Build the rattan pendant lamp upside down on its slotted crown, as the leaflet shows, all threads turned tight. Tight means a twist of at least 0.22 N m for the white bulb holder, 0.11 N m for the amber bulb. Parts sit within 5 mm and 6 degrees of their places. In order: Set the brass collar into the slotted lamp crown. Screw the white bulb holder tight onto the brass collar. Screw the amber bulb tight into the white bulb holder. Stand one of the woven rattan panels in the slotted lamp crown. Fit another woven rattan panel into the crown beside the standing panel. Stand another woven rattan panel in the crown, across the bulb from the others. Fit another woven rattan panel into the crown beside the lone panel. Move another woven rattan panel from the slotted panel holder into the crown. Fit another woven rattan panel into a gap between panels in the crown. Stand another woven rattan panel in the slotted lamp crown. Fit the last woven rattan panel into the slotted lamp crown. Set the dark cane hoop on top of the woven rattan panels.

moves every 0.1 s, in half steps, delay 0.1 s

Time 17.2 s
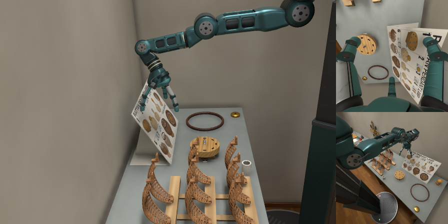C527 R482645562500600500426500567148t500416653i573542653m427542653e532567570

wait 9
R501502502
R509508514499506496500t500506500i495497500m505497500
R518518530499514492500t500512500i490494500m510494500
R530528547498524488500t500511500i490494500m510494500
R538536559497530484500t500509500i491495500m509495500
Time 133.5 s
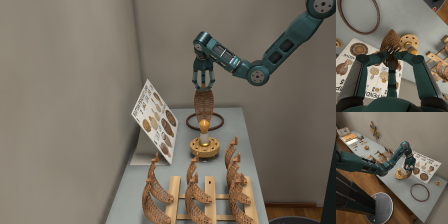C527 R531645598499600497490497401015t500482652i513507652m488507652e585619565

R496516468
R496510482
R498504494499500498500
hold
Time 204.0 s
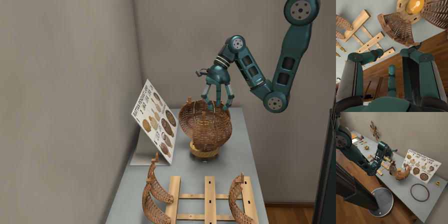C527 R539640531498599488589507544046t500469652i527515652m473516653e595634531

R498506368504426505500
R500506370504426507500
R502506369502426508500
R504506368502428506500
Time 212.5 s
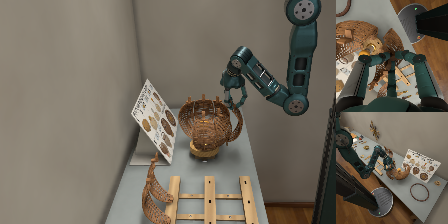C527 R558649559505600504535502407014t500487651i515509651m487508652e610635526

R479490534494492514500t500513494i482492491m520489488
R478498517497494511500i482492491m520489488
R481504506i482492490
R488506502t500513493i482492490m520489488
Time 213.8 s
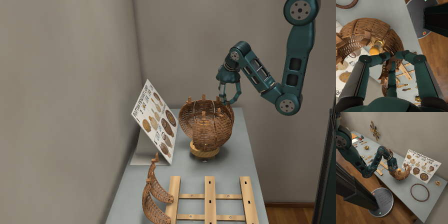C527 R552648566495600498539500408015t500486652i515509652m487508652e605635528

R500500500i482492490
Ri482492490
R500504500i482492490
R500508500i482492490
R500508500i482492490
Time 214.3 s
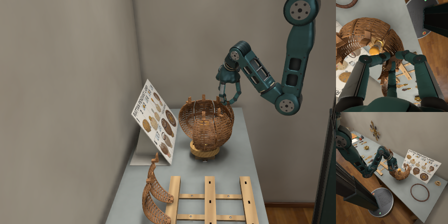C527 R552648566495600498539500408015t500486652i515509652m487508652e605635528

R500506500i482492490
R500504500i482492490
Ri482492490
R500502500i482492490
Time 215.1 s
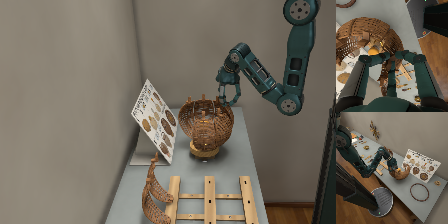C527 R552650566495600498539500408015t500486652i515509652m487508652e606635527

R500506500i481492490
Ri481492490
Ri481492490
Ri481492490
Ri481492490
R500502500i481492490
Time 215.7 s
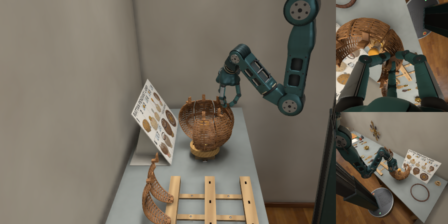C527 R552651566495600498539500408015t500486652i515509652m487508652e607635527

R500510500i481492490
R500520500i481492490
R500520500i481492490
R500516500i481492490
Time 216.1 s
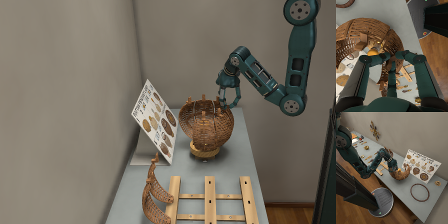C527 R552654566495600498539500408015t500486652i515509652m487508652e609635526

R500510500i481492490
Ri481492490
Rt500514492i480492489m521488486
Rt500516491i478490487m524487484
Rt500513493i482492490m519489488
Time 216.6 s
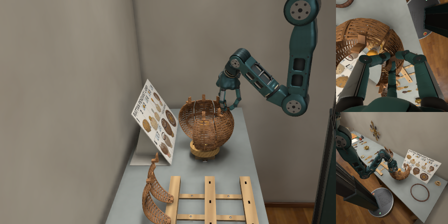C527 R552655566495600498539500408014t500487651i515509652m487508652e610635526

Rt500504498i494497497m507496497
Rt500499500i501500500m499500500
Rt500499500i501501500m499501500
Rt500498500i501501500m498501500
Rt500498500i502501500m498501500
Rt500493500i505503500m494503500
Rt500487501i509505500m490506500
Rt500486501i506504500m492505500
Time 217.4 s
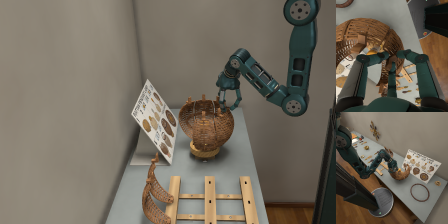C527 R552655566495600498539500408030t500478652i522512652m480511653e610635525

Rt500493500i503501500m496503500
Rt500499500i499500500
Rt500502500
R500496500t500498500i503502500m497502500
R500482500i503502500
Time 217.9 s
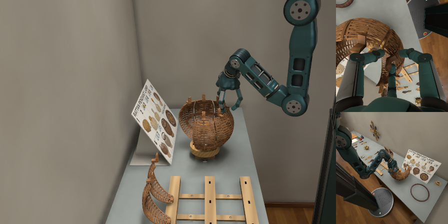C527 R552655566495600498539500408039t500472652i524514652m476514653e610635525

R500466500t500497500
R500454500
R500448500
R491454497501496497500
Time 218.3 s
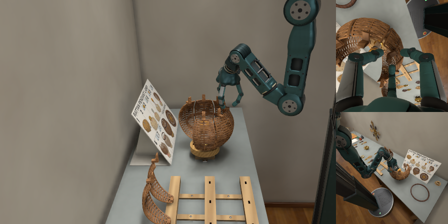C527 R552649566495600498539500408046t500469652i527516652m473516653e606635528

R478464490503488495500
R460472473507474496500
R444476455510462497500
R424482432506454498500
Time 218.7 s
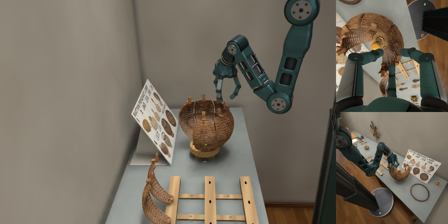C527 R546640562497600501551503414046t500469652i527516652m473516653e594634531

R411490417503452497500
R406498408501454497500
R406502404497458499500
R408504401496460499500
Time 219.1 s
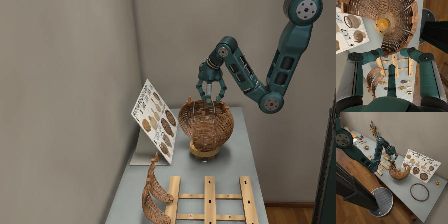C527 R528638544499600504577503436046t500469652i527516652m473516653e583632527

R407506399497464497500
R407508399497466499500
R407508399496468499500
R410510401496472499500
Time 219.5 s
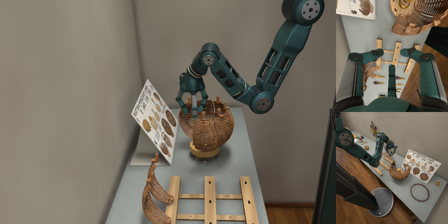C527 R511639525500600503590501456046t500469652i527516652m473516653e573628522

R410510401497474499500
R410512401497474499500
R410514403496476499500
R420518412496480499500
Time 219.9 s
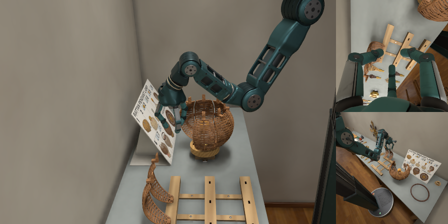C527 R493641503502600502597498475046t500469652i527516652m473516653e561620513

R432520425496484501500
R448522443496490501500
R465524463496494501500
R482528483
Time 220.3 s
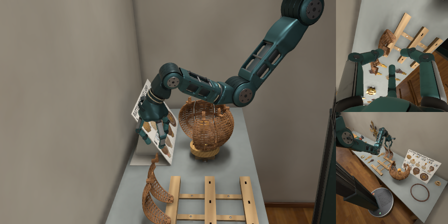C527 R478646486504600500599496488046t500469652i527516652m473516653e551610505

R492528496
R499520503
hold
hold
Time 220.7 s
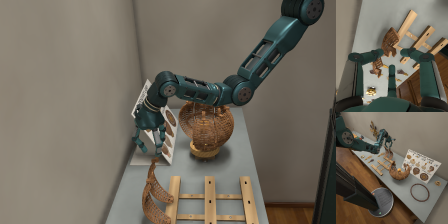C527 R476650484503600499599497489046t500469652i527516652m473516653e551611505

hold
R500506500500498500500
R500514500
R498524501
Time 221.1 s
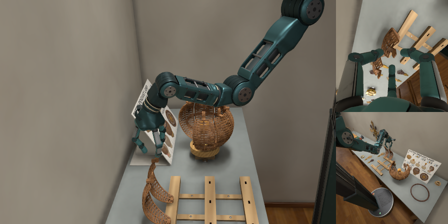C527 R476652484503600499599497490046t500469652i527516652m473516653e551611505

R498532501502500499500t500502500i498499500m503498500
R500536500i497498499m504498498
R502536499t500509497i488493496m512493495
R501528502t500501500i499500500m501499500
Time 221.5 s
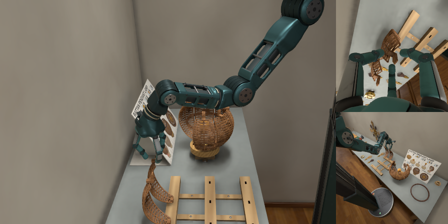C527 R476659484504600500599496490037t500472652i523513651m478513651e552612506

R501520502t500507498i492496498m508495498
R500510500t500498502i504502503m496503503
Rt500502499i496498499m503498499
Rt500497502i504502502m495503502
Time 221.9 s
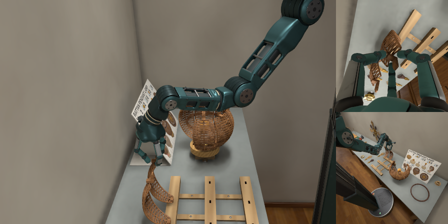C527 R476662484503600500599497490031t500475652i520512651m480511651e553612506

Rt500501501i499500501m500500501
Rt500502501i498499501m502499501
Rt500505500
Rt500505500i496497500m504498500
Rt500505500i496498500m504498500
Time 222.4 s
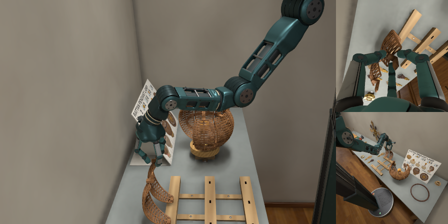C527 R476662484503600500599497490027t500478652i519511652m481511652e553612506

Rt500505500i496498500m504498500
Rt500503500i496497500m504498500
Rt500500499i495497500m504498500
Rt500500499i495497500m505497500
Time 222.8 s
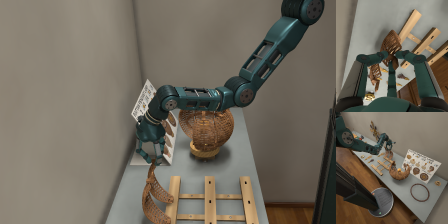C527 R476661484503600500599497490021t500481653i516509653m484509653e553612506

Ri499499500m505497500
Rt500506498i494496497m505497497
Rt500515494i484491490m515491490
Rt500522490i475485482m523486483
Rt500522488i473484480m525485481
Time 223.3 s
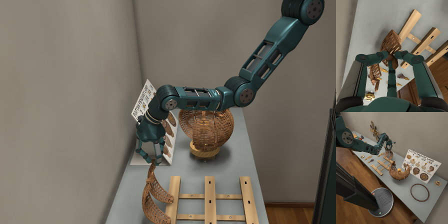C527 R476661484503600500599497490015t500482652i513507652m488507652e553612506

Ri474485481m524486482
hold
Rt500521489m524486483
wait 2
R500482500
R500464500
R498448501
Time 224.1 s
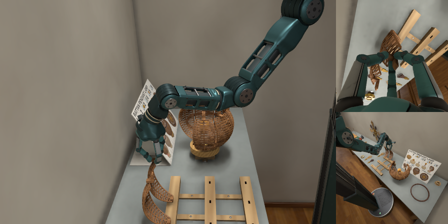C527 R476658484504600500599497490014t500482652i513507652m488507652e552612506

R499444503498502501500
R493444511498520501500
R488450523496544501500
R484466535494570502500
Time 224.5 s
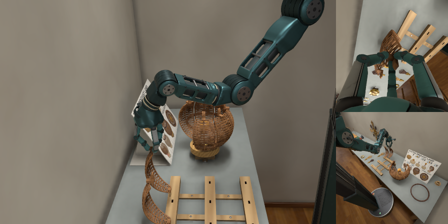C527 R475647487502600498597497474014t500482652i513507652m488507652e549609505

R480482544492588502500
R479496547490598503500
R481506546490600503500
R484512543490600501500
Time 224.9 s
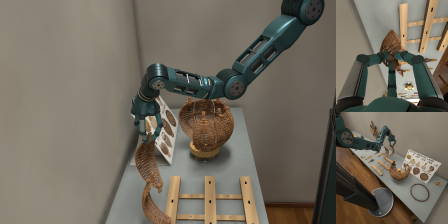C527 R470645496497600491559494419014t500482652i513507652m488507652e543603506

R486516540487600500500
R489518539487600500500
R491520537487598500500
R492520534485598500500
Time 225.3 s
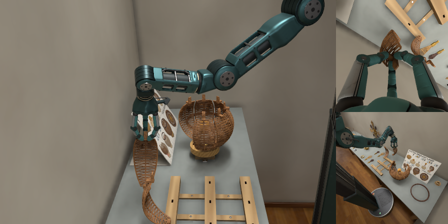C527 R468649504489598487490486402014t500482652i513507652m488507652e536595510

R494518533483598499500
R497518530483600499500
R498516528480600498500
R500514527480598496500
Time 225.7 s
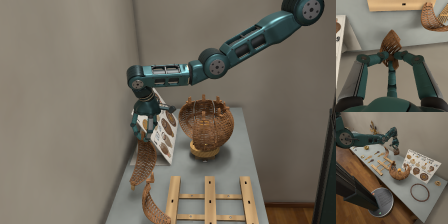C527 R467653509480597486434476429014t500482652i513507652m488507652e532588514

R500510527479598494500
R502506527479598492500
R502502527480598490500
R503498528481596485500
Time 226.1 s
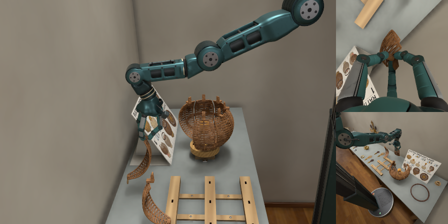C527 R466655515475596488403475495014t500482652i513507652m488507652e529584523

R503490528479596481500
R507484534481596479500
R510482539484596476500
R515480546487596473500
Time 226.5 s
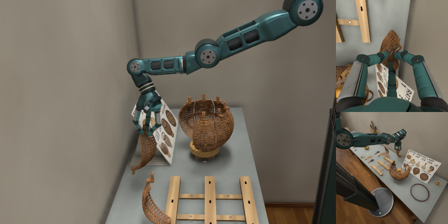C527 R468652523483598491428494569014t500482652i513507652m488507652e530586534

R516476550489594472500
R520474555493596471500
R525476559497596470500
R529478564500596473500
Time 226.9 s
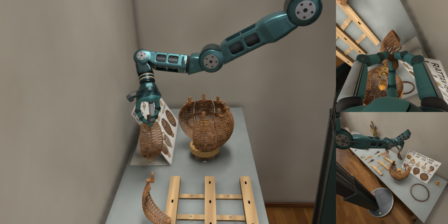C527 R471647533497600492481507598014t500482652i513507652m488507652e534591541

R529480566503598478500
R528482569509598482500i475484482
R531486572510600486500
R534490573512600490500
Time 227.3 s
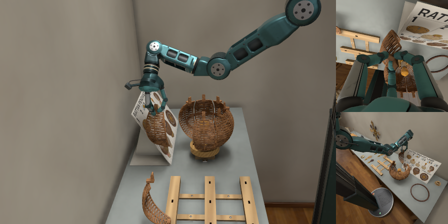C527 R478643549507600495558500581014t500482652i513507652m488507652e544604547

R536492573511600494500
R540494573513600500500
R548500571513596502500
R556506558509582503500i475484482
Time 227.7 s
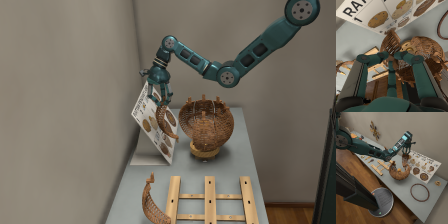C527 R486642565506600498598495521014t500482652i513507652m488507652e555614548

R562510543508564504500i475484482
R559516521505538503500i475484482
R550518505i475484482
R539518498502502499500i475484482
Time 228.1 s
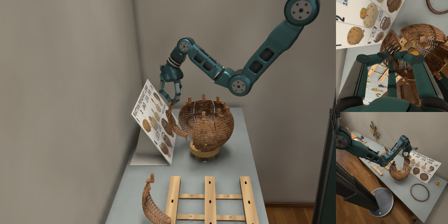C527 R497644571502600500599498490014t500482652i513507652m488507652e563620547

R530516497i475484482
R518510496i475484482
R506504498499500498500i475484482
Ri475484482
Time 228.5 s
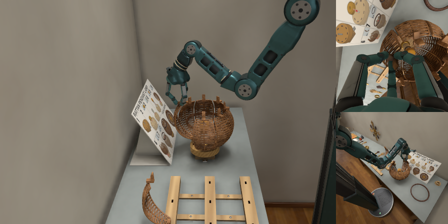C527 R503647571502600500599498490014t500482652i513507652m488507652e569624545

Ri475484482
R500500500i475484482
R504504501i475484482
R508510499i475484482
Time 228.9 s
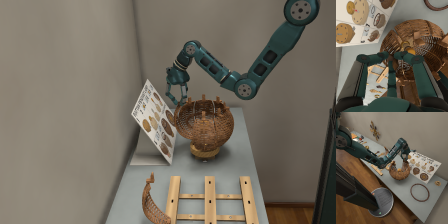C527 R503648571503600500599497490014t500482652i513507652m488507652e569624545

R506510500i475484482
R502506499i475484482
R500504500i475484482
Ri475484482
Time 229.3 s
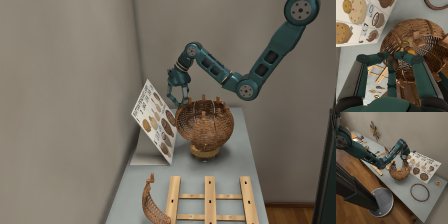C527 R504649571503600500599497490014t500482652i513507652m488507652e570625545

R500502500i475484482
Ri475484482
Ri475484482
R500502500i475484482
R500504500i475484482
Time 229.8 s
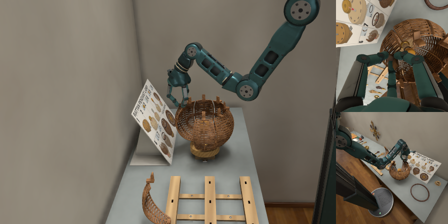C527 R504650571503600500599497490014t500482652i513507652m488507652e571625544

R500506500i475484482
R500504500i475484482
Ri475484482
Ri475484482
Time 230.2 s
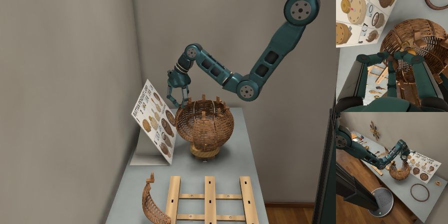C527 R504651571503600500599497490014t500482652i513507652m488507652e571625544

Ri475484482
R500502500i475484482
R500510500i475484482
R500520500i475484482
R500520500i475484482
R500516500i475484482
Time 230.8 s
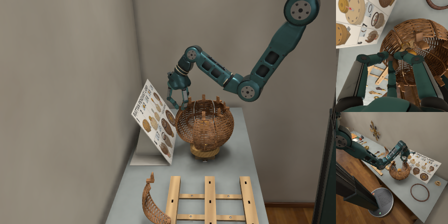C527 R504654571503600500599497490014t500482652i513507652m488507652e572626544

R500510500i475484482
Ri475483482
Ri476484482
Ri476484482
Rt500516492i481487487m519490488
Rt500506498i493495497m507496497
Rt500499500i501500500m499500500
Rt500499500
Rt500498499i501501499m499501499
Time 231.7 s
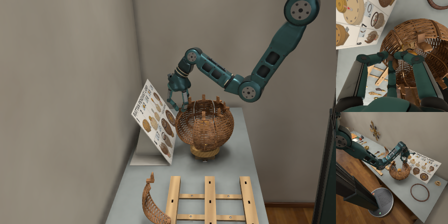C527 R504655571503600500599497490019t500480652i514508652m486508652e572626544

Ri502501500m498501500
Rt500495500i506504500m494504500
Rt500491500i511506500m489506500
Rt500493500m491505500
Rt500497500i505503500
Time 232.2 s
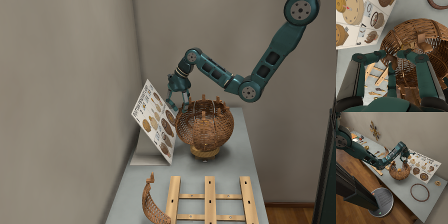C527 R504655571503600500599497490034t500473652i521512652m479512652e573626543

Rm499501501
Rt500501500i499500500
R500496500t500497500i503502500m497502500
R500482500m497502500
R500464500
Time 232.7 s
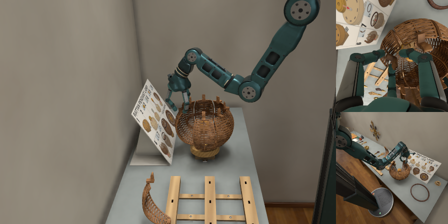C527 R504654571503600500599497490042t500471652i525515652m475514652e572626544

R500450500
R499444498502498499500
R496438489507482502500
R492438475513462502500
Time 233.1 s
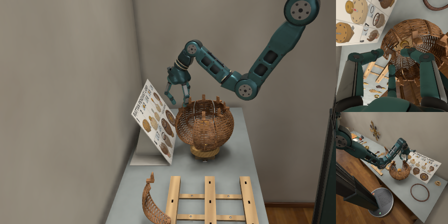C527 R504644571503600501600497492046t500469652i527516652m473515652e568623545

R484448457523438505500
R480464443532418507500
R480478437538410507500
R480488437540408506500
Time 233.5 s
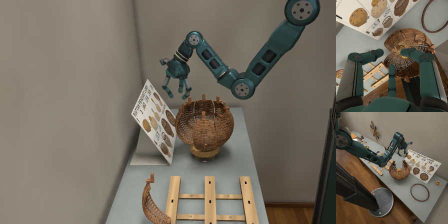C527 R501634563495598517595499532046t500469652i527516652m473515652e565623542

R479496440542410508500
R479500440544410507500
R478504438545412509500
R477506436547412508500
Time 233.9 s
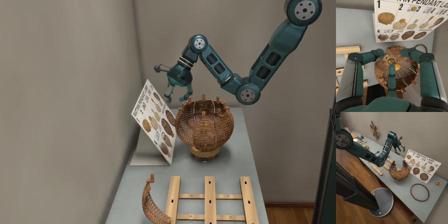C527 R495633549468587537548481585046t500469652i527516652m473515652e569626533

R479508435549414510500
R479508435551414509500
R477510436554414510500
R477510436556416510500
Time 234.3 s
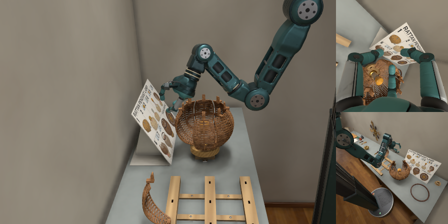C527 R490634535437569536494450586046t500469652i527516652m473515652e575629527

R479510433555418508500
R479510433556418505500
R479508435558418505500
R479508435560418504500
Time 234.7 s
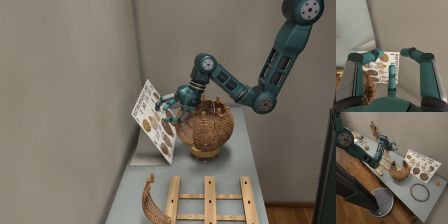C527 R485636520417554516457420543046t500469652i527516652m473515652e578630523

R479508435561418501500
R481508435560420498500
R481506435560420496500
R481506435559418494500
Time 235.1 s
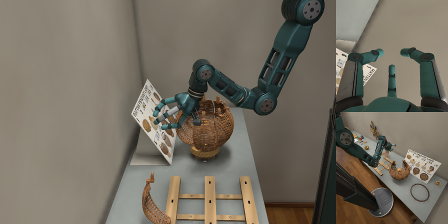C527 R481637505415552489452416476046t500469652i527516652m473515652e574629519

R483506434558418492500
R484506436558418490500
R486506437557418488500
R486504437555416489500
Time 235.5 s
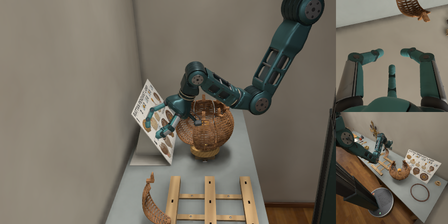C527 R478639491433566467480441422046t500469652i527516652m473515652e566623513

R486504437555416489500
R487504439553414487500
R487506441550414486500
R487506441548414487500
